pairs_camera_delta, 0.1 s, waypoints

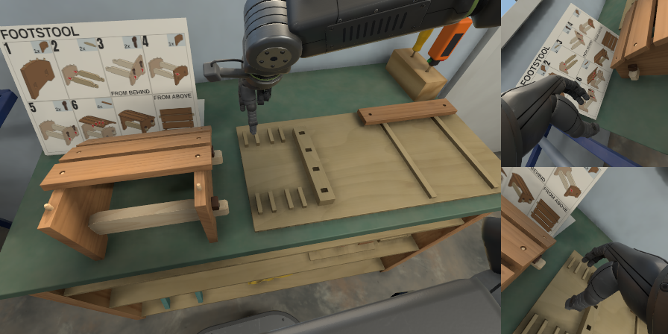R -2 -99 486, 0 72 69, -17 -68 71, 68, tips 12 -1 105, 20 80 106, 5 80 105, -8 34 55, -18 33 50. L -524 -64 445, 1 59 81, -53 68 -50, 42, tips 12 -12 104, 20 -67 105, 6 -67 105, -8 -34 55, -18 -33 50. Base. Head -13 53. Camera 1270, -1 -59 -81

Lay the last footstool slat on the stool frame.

R: position x=+108 y=-26 z=+35 rotation rx=-2.8 ry=+0.2 rz=-0.5 grip=-1 thumb thumb_x=+0 thumb_y=+0 thumb_z=+0 index index_x=+0 index_y=+0 index_z=+0 middle middle_x=+0 middle_y=+0 middle_z=+1 ring ring_x=+0 ring_y=+0 ring_z=+0 little little_x=+0 little_y=+0 little_z=+0 | L: position x=+0 y=+0 z=+0 grip=+1 thumb thumb_x=+0 thumb_y=+0 thumb_z=+0 index index_x=+0 index_y=+0 index_z=+0 middle middle_x=+0 middle_y=+0 middle_z=+0 ring ring_x=+0 ring_y=+0 ring_z=-1 little little_x=+1 little_y=+0 little_z=-1 | base forward=+0 left=+0 turn_left=+0.0 | head pan=+0.1 tilt=+0.0
